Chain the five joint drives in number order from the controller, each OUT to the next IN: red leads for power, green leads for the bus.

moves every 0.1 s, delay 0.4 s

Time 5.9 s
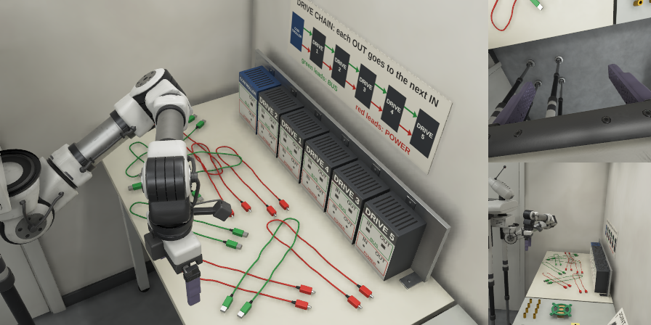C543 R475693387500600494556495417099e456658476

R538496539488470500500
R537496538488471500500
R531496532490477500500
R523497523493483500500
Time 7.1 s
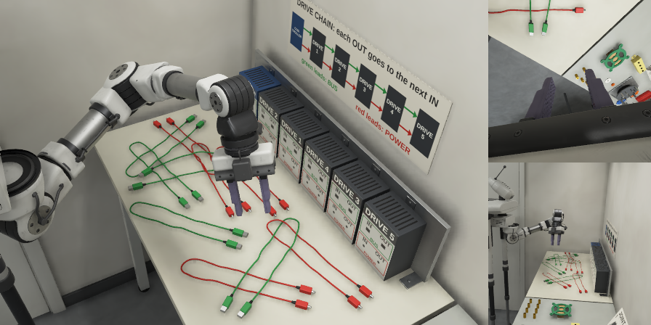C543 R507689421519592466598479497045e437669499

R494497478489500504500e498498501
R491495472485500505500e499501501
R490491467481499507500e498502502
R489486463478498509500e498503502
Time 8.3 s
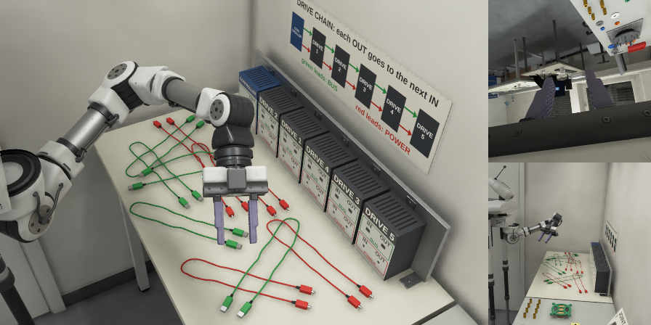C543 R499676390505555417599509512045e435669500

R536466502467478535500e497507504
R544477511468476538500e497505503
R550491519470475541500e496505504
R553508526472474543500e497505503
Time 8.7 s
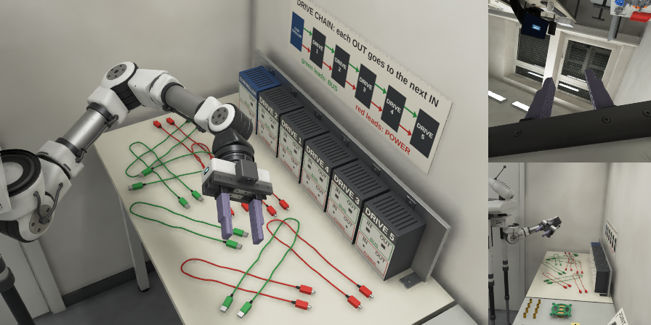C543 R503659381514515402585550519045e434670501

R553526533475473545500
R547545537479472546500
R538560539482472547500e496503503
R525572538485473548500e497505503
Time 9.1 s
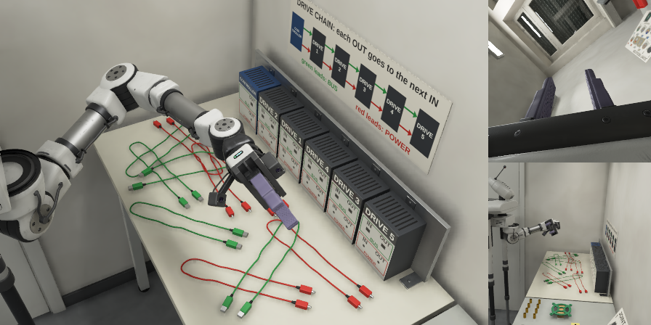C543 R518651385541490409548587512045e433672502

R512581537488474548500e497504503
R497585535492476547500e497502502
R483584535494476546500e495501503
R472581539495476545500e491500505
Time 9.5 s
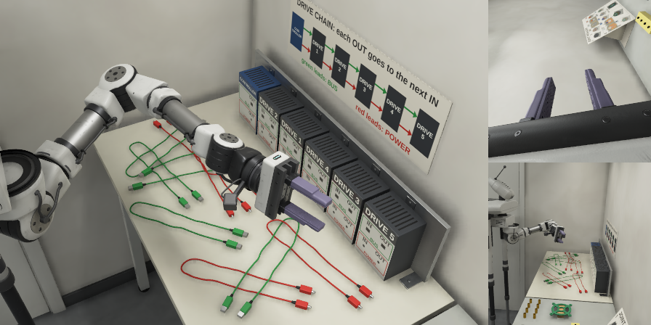C543 R538670401578506437480597484045e432673504

R466574551493474543500
R465561566490470538500
R470545573488468531500e466505515
R477529569488470522500e465502513
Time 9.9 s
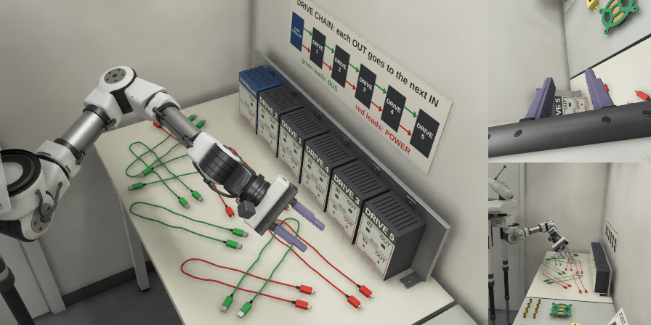C543 R536700413579545458440569461045e430676505

R482519560490474515500e467502511
R484514550491478511500e470503509
R486512541493481509500e477503506
R488510532494485507500e481500504
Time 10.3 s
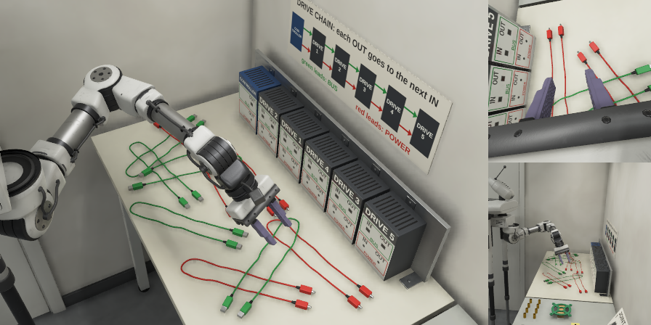C543 R521726440557579478439523424045e420678510

R491507523496489505500e486501503
R494504515497493503500e492500501
R497501506499497502500e497502501
R499500502e500500500
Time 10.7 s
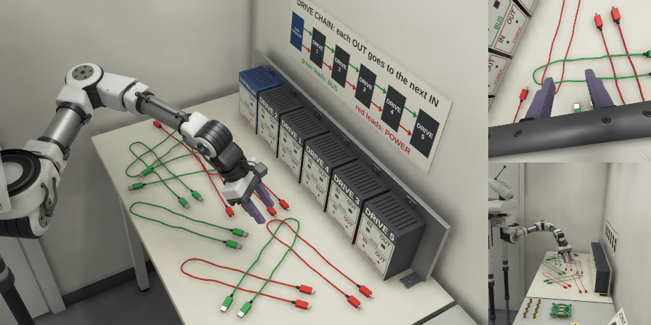C543 R515731458551585483460506409045e408679513

Re501501500
R500501500500500500500
hold
R501501502500501500500
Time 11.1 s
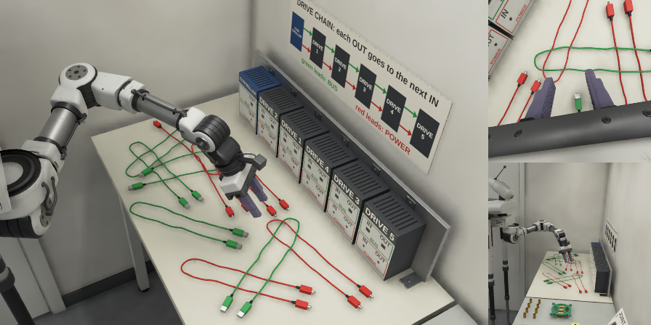C543 R512733464548587485470500405045e404679514

R505504511500506500500
R509509522500511500500
R514514534500517500500e502522502
R517518541500522500500
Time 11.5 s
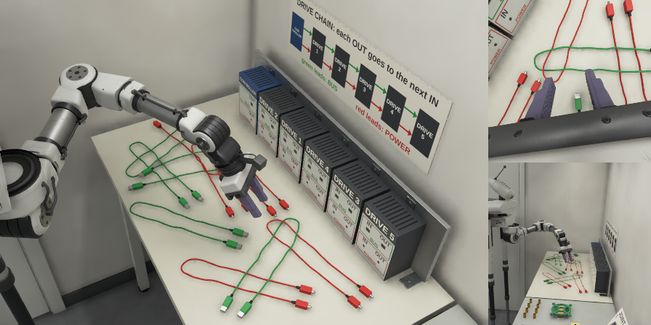C543 R512733464548587485470500405045e404680514

R519519544500524500500
R519521544500524500500
R518522541501523499500
R516522537501521499500e527518492
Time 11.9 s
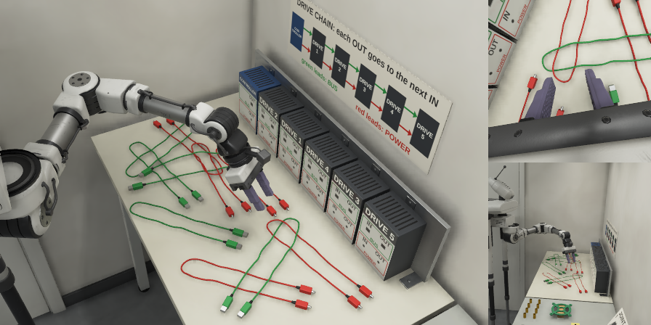C543 R516737474544587477454500411045e404686515

R513520530501516499500e526512492
R509515521501511500500e520507493
R504509511501506500500
hold
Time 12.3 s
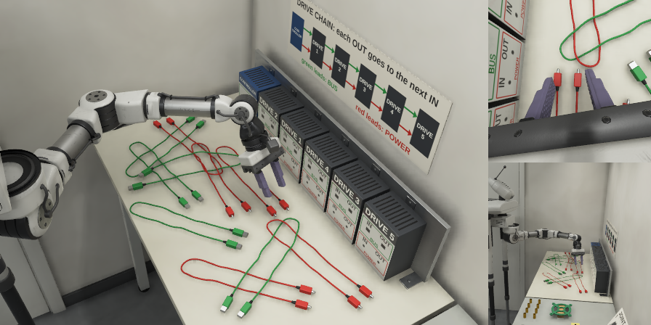C543 R522745489535586464430499429045e412698514

hold
R501500500500500500482
R502505498500501500500
R504510494500502500500
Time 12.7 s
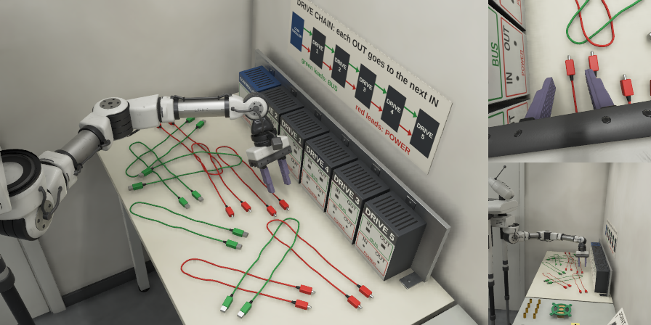C543 R526751499528586458418499442045e420702511

R505515491501503500500
R505517491501504500500
R505517492500504500500
R504516494
R502512496500501500500e503504498
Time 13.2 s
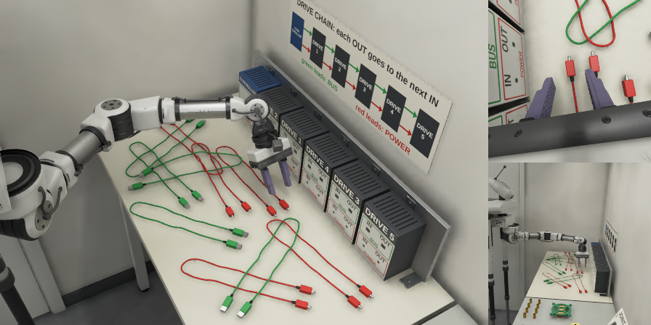C543 R526752498528586458418499443045e421703511

R501508498e500502499
R501504499e500498500
hold
hold
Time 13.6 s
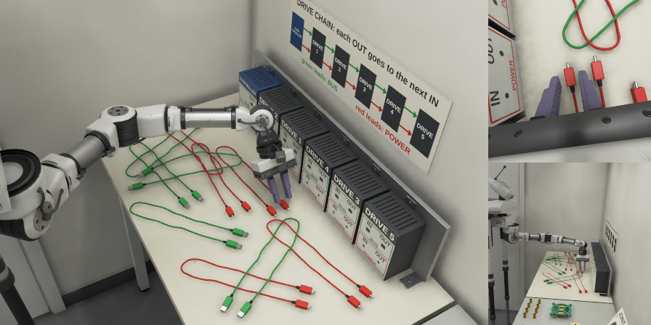C543 R528759494526586457415499448027e424707509

hold
hold
hold
R500500500500500500474
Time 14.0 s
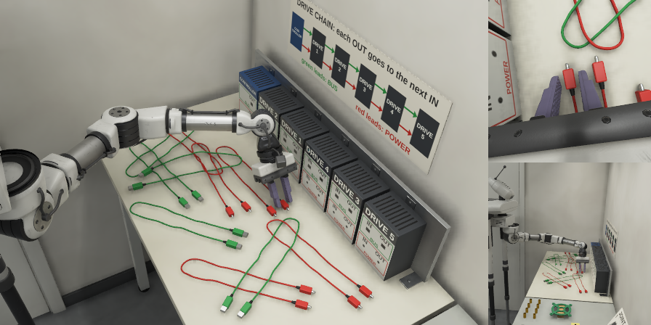C543 R529762494526587457415500448027e424707509

hold
hold
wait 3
R500495500
R499487501500499500500
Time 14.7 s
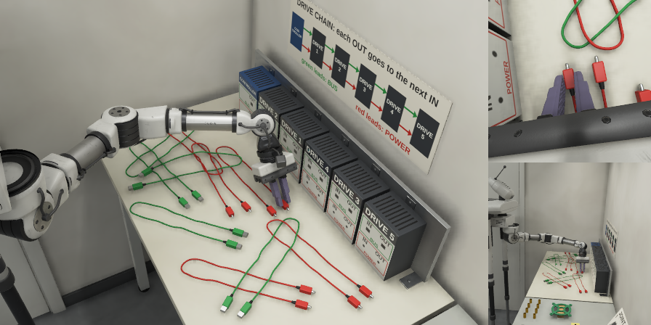C543 R529762494526587457415500448014e424706509

R496476506500496500500
R492468515500491500500
R486467528500484500500
R480474539500477500500e463484513
R475485548499472500500e457486513
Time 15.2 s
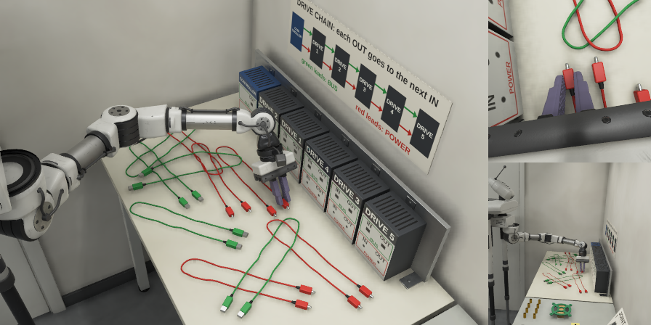C543 R529760494526587457415500447014e424706509

R473494553499469500500e453490510
R472500555499467500500e456494508
R472501555500467500500e460492505
R471504556500467500500
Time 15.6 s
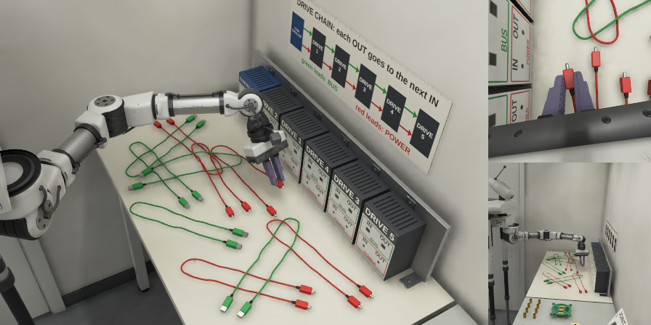C543 R523748504534587464427500431014e414700513

R472501556500467500500e468489502
R471503555500466500500e472487500
R472502555500466500500e479488500
R473503554500468500500e484489499
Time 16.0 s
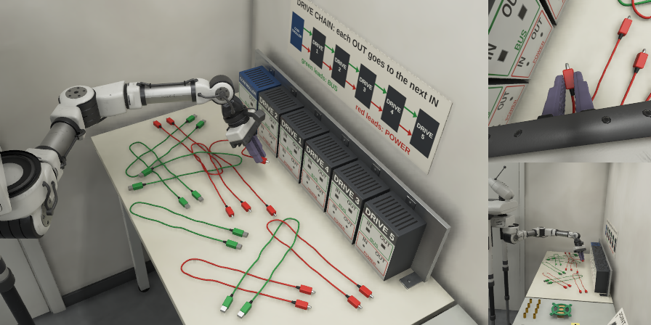C543 R512747525547587482465499406014e397697516

R476503553500470500500
R484507546500474501500
R498507536500482500500
R509510524500490500500
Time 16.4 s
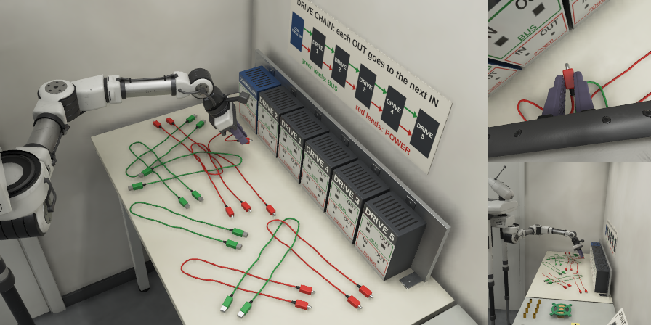C543 R500748547550586505511500401014e385693516

R514511515
R513508507
R507504503
hold
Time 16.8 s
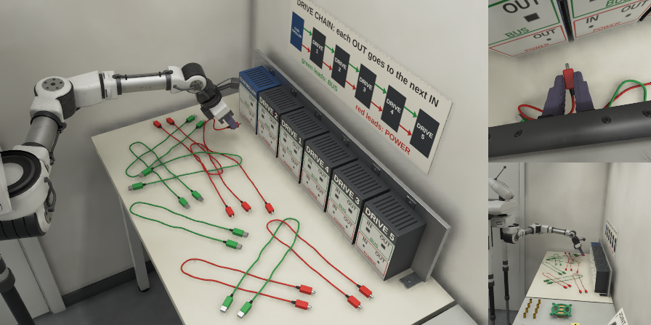C543 R494750566545587522545500411014e386691516

hold
hold
R502500503
R504500507500500501500e511498500
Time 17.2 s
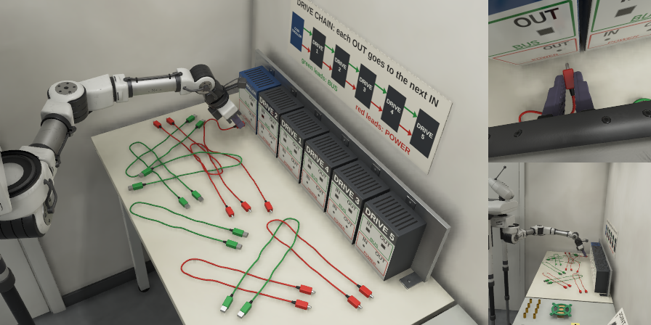C543 R498753570544587524548500412014e392693516

R507500508e512498499
R507500507501500501500
R507501505
R506501504
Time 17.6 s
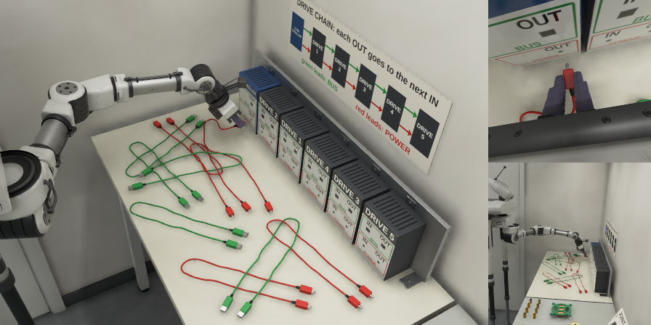C543 R498753571544587524548500412014e392694516

R507500503
R507499503
R508500503
R508501504
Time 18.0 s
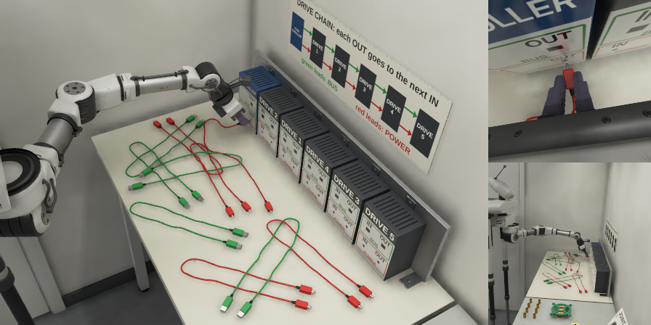C543 R501753573543587524548501412014e397693516

R510501504
R511501505
hold
hold
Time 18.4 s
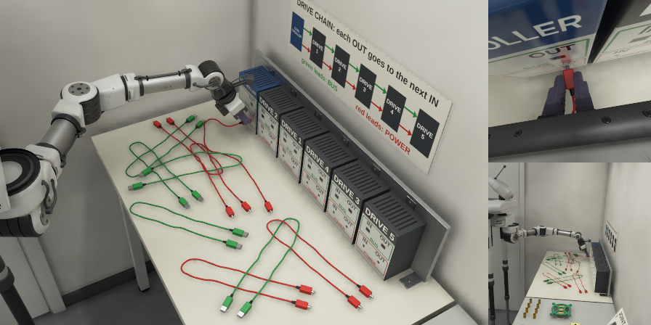C543 R503753574542588524548501412014e400694516

R503500501
R500500499
R499500499
hold
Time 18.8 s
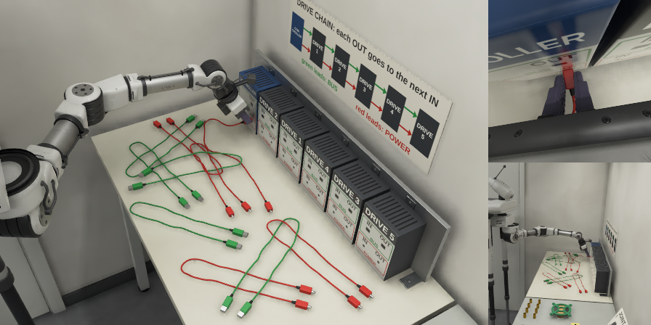C543 R504753575542588523548501412014e402694516

hold
hold
R501500500499500500513
hold
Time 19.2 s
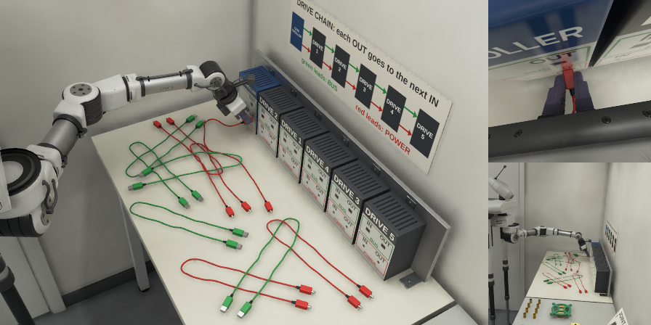C543 R504753575543587524548501412014e401694516

hold
hold
hold
hold
R500500500
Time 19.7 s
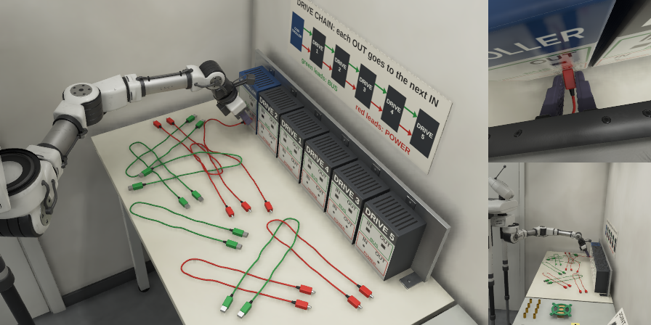C543 R504753575543587524548500412025e401694516

R499499500
R496493498
R492487494500501500500
R491483485500506500500e481487501
R493483475500513500500
R499488463501523500500
R506495452500530500517
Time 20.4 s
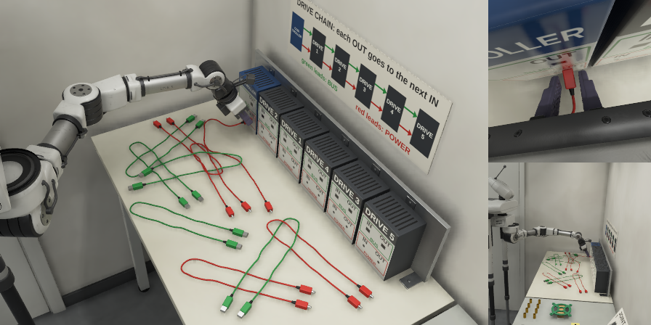C543 R504753575543587524548500412027e400694516

R510500445500536500500e495511501
R512501442500538500500e502511500
R512501442500539500500e510510500
R513501441500539500500e515512499
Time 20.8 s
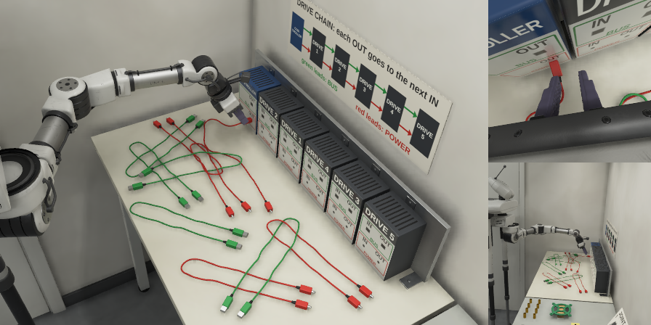C543 R501746568546587519537501407027e393691516

R513501441500539500500e519512498
R513501441499538500500e524510497
R512502442499538500500e529508496
R512503443500538500500e533507494
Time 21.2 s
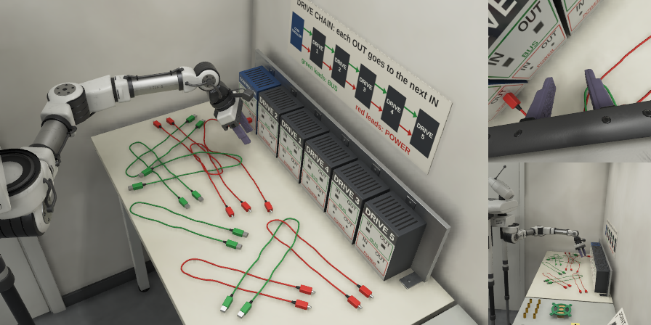C543 R505746543549587492482501402044e393695516

R511507446500535500500e533507493
R510512452500531500500e532508492
R507516464500524501500e527509492
R505515475500517500500e520507494
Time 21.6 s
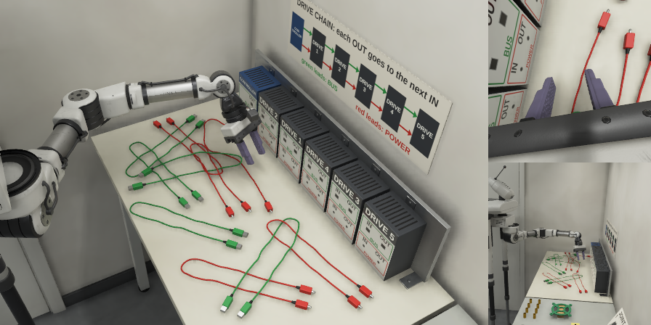C543 R511746520538587468434500425044e402699516

R502510488500508500500
R501504496500503500500
hold
hold
